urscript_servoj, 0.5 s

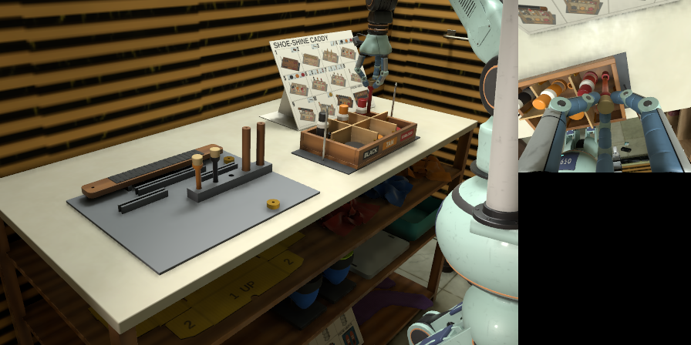R joints 33 40 72 5 62 98, 497 -331 161, -1 0 -100, -68 -73 0, 17, tips 0 -16 146, 15 9 146, -13 8 146. Torso joints 271. Base. Camera -284 945 527, 64 -64 -43, -70 -71 2
servoj([0.5790, 0.6998, 1.2502, 0.0850, 1.0807, 1.7076])
rq_move(225)
set_thumb([0.000, -0.016, 0.146])
set_index([0.015, 0.009, 0.146])
set_middle([-0.013, 0.008, 0.146])
set_torso([0.271])
set_base([0.000, 0.000, 0.0000])

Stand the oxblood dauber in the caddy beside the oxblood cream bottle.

servoj([0.5779, 0.7163, 1.2717, 0.0858, 1.0357, 1.7110])
rq_move(252)
set_thumb([0.000, -0.008, 0.142])
set_index([0.005, 0.003, 0.140])
set_middle([-0.005, 0.004, 0.142])
